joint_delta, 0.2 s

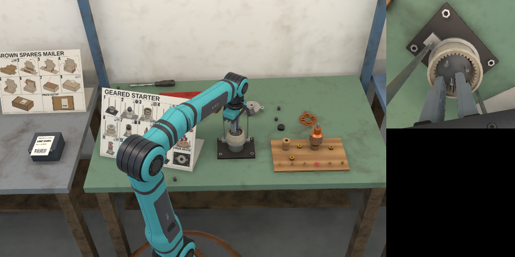R joints 54 -11 115 0 76 -91, 343 -386 118, 0 0 -100, -61 79 0, 15. Base. Camera -911 141 1391, 71 -19 -68, -33 -94 -7

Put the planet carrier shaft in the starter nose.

R500500501500500500505 B500500500
